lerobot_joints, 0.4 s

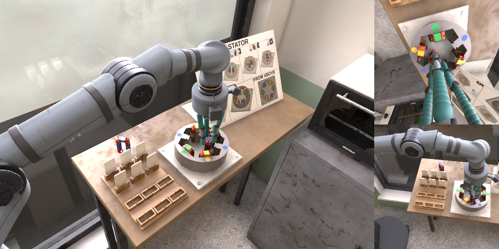R joints -28 46 71 31 -26 87 125, 717 -96 99, 9 -4 -100, -21 98 -6, 25. Torso joints 916. Base. Camera 125 -336 727, 65 35 -67, 52 -85 6
{"j1.pos": -28.0, "j2.pos": 45.8, "j3.pos": 70.5, "j4.pos": 31.1, "j5.pos": -25.9, "j6.pos": 86.7, "j7.pos": 124.6, "grip.pos": 20, "t1.pos": 915.9, "forward.pos": 0.0, "left.pos": 0.0, "turn_left.pos": 0.0}

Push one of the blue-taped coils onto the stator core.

{"j1.pos": -29.3, "j2.pos": 46.8, "j3.pos": 71.3, "j4.pos": 31.0, "j5.pos": -27.4, "j6.pos": 84.8, "j7.pos": 126.0, "grip.pos": 12, "t1.pos": 915.9, "forward.pos": 0.0, "left.pos": -0.1, "turn_left.pos": 0.0}
